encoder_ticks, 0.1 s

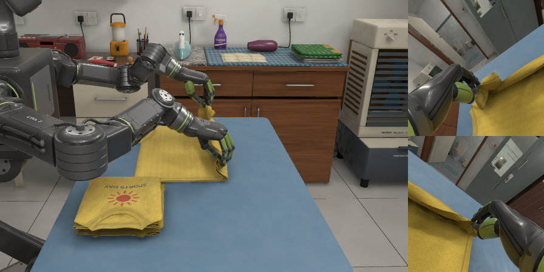R joints 86 41 -87 109 -145 73 -104, 582 -131 53, 31 0 -95, 95 0 31, 0, tips 18 48 121, 22 60 126, 5 56 125, -12 52 122, -27 54 109. L joints 67 39 -52 116 33 -91 55, 555 156 112, 31 0 -95, -95 0 -31, 0, tips 17 -48 120, 22 -60 125, 5 -55 123, -12 -54 122, -28 -55 109. Torso joints 241. Base. Camera 475 -1120 517, 6 93 -37, 100 -6 2
3025,2512,1059,3287,393,2878,866,0,18,48,121,22,60,126,5,56,125,-12,52,122,-27,54,109,2808,2490,1461,3364,2419,1018,2674,0,17,-48,120,22,-60,125,5,-55,123,-12,-54,122,-28,-55,109,241,0,0,2048

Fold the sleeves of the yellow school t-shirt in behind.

3004,2524,1047,3328,332,2887,904,0,19,67,110,20,40,118,5,48,121,-12,52,122,-27,54,109,2749,2521,1449,3442,2357,1031,2720,0,19,-67,110,20,-42,118,5,-50,121,-12,-54,122,-28,-55,109,241,0,0,2048
